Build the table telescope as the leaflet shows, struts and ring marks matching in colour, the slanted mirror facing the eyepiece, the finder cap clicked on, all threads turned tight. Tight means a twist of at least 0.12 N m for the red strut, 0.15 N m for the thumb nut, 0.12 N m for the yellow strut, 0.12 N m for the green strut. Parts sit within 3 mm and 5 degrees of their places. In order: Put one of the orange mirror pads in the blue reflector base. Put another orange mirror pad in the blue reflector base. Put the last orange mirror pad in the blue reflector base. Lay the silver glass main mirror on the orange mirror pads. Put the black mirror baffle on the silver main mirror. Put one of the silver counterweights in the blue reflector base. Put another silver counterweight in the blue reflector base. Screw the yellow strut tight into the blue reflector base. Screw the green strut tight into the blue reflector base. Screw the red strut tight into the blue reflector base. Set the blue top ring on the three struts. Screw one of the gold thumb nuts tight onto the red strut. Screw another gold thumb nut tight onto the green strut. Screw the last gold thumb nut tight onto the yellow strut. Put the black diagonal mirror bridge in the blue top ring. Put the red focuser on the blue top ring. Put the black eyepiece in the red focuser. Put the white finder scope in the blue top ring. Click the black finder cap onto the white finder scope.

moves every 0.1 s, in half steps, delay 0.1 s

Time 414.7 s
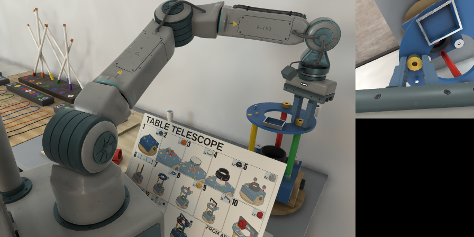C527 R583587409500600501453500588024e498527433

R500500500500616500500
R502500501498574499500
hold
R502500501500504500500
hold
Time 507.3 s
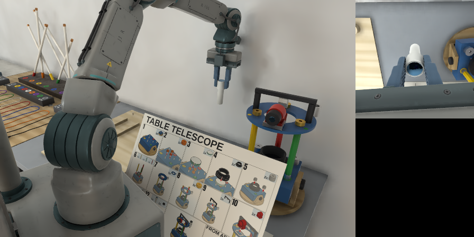C527 R541586480500600502585501448029e474507427

R577450438
R578450436
R578452436
R578454436
R579456435
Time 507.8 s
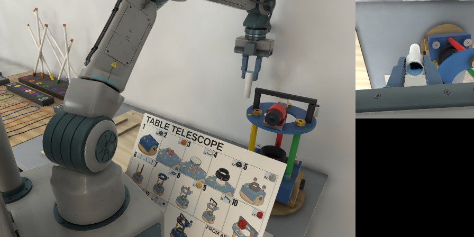C527 R562573463500600501585501448029e485505421

R579456435e552514482
R581458434e557522480
R580462436
R582468432
R582474432
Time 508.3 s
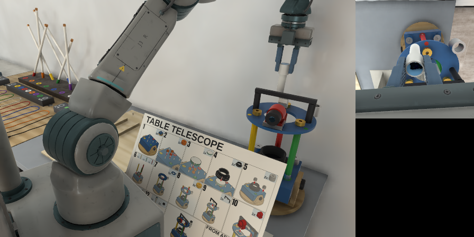C527 R582562446500600501585500448029e500510415

R578488436
R570504444
R546524463
R520534483
R504524497
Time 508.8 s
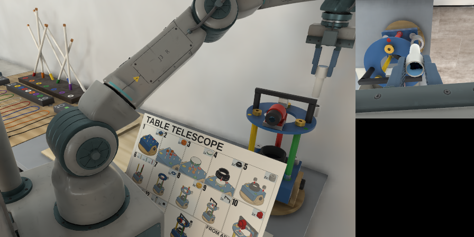C527 R601560431500600501585501448029e518519406

hold
hold
hold
hold
R500502500
R500506500
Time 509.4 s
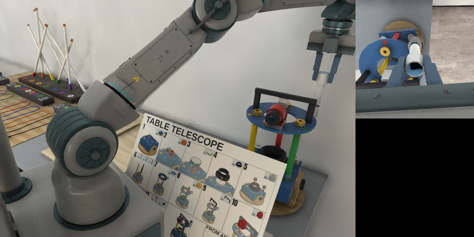C527 R601563431500600501585500448029e518519406

R498508499
R498508499
R501510498
R500510500
R500510500
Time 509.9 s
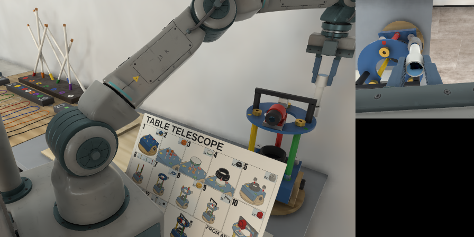C527 R601566430500600501585500448029e517519407

R500510500
R500512500
R500512500
R500510500
R498510499
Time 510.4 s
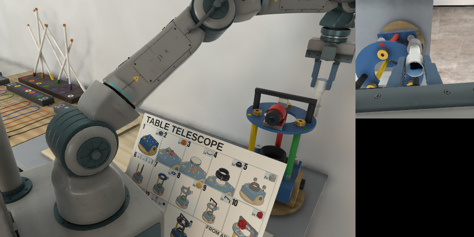C527 R602569430500600501585500448029e517519407

R498512499
R500510500
R500510500498502499500
R500512500
R500512500500500500500
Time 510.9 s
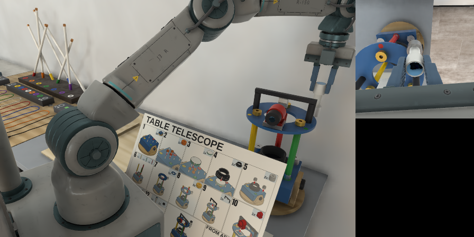C527 R601572431501600501585500448029e516519408

R501510498
R501510498e496504507
R500510500
R500512500
R500512500
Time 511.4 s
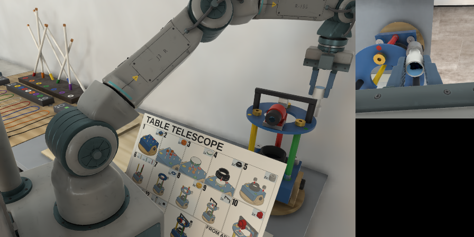C527 R601575431501600501585500448029e516520409

R500510500
R500510500
R500512500
R500512500
R498510499
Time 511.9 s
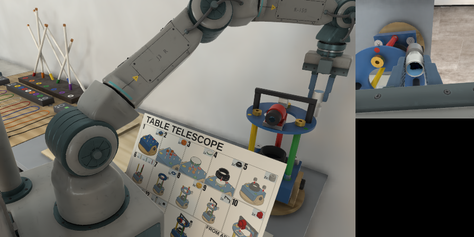C527 R602578431501600501585500448029e516520410

R498510499
R500510500
R501510498
R501506498
hold
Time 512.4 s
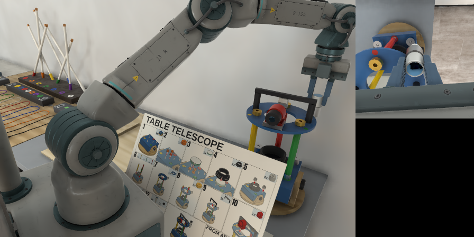C527 R601581431501600501585500448029e516520411

R500500500
hold
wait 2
R500500500500500500525
hold
hold
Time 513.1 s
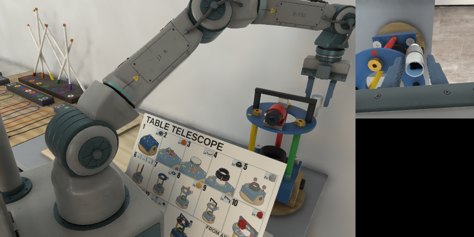C527 R602581431501600501585500448053e516520411

hold
R500484500
R500458500
R486442509
R463446528
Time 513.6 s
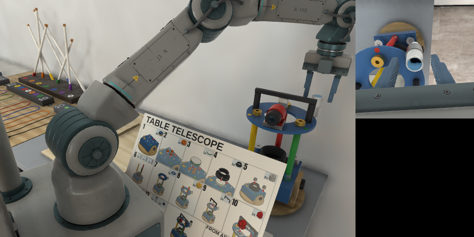C527 R601576431501600501585500447054e516520410

R437466544
R414492548
R400510545e408446527
R397520544e408452522
R398524542e414458514
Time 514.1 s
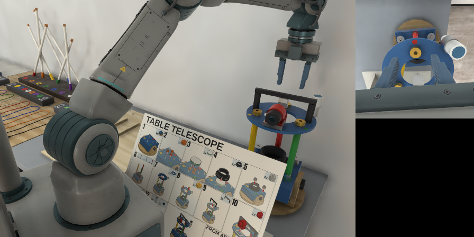C527 R581572442501600501585500448054e500509414

R399526538
R398526537
R398528537
R398530537
R398530537
